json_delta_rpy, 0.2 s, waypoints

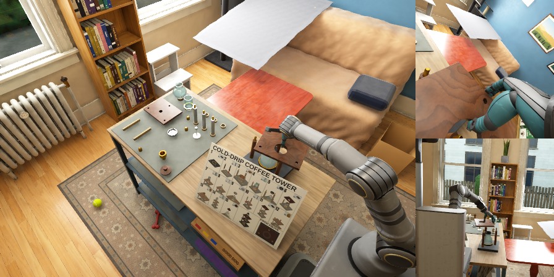R 534 -190 247, -1 0 -100, 22 -98 0, 57, tips 13 6 105, 18 76 107, 3 75 105. Base. Camera 290 545 1063, 46 -47 -75, -72 -69 -1

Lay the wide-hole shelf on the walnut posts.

{"arm": {"position": {"x": 34.3, "y": -50.2, "z": -10.0}, "rotation": {"roll": 0.3, "pitch": 0.4, "yaw": -10.5}, "grip": 0.53, "thumb": {"thumb_x": -0.3, "thumb_y": 24.0, "thumb_z": -3.0}, "index": {"index_x": -0.2, "index_y": -9.9, "index_z": 1.0}, "middle": {"middle_x": -0.2, "middle_y": -14.8, "middle_z": -2.2}}, "base": {"forward": -0.1, "left": 0.0, "turn_left": 0.0}}
